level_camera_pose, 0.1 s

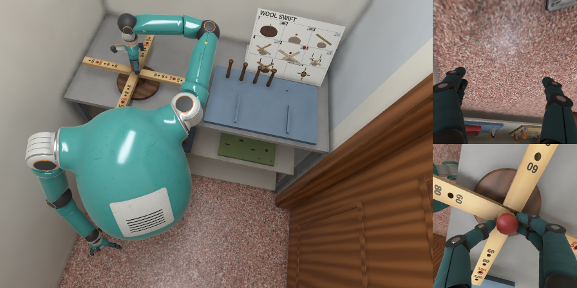R -253 955 818, -3 100 -1, -29 0 96, 34, tips 0 -25 144, 12 27 146, -12 26 146. L -428 1639 102, 11 96 -25, 99 -7 16, 126, tips 0 75 145, 12 -74 147, -12 -74 147. Base. Camera 1873, 10 90 43, 99 -11 0
R437739454497600499471500596034t500500500i500500500m500500500 L393910275511596475599493516126t500500500i500500500m500500500 B500500500

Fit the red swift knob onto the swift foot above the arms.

R437739455497600499433499574033i500497499m500499500 L393910275510596476599493516126
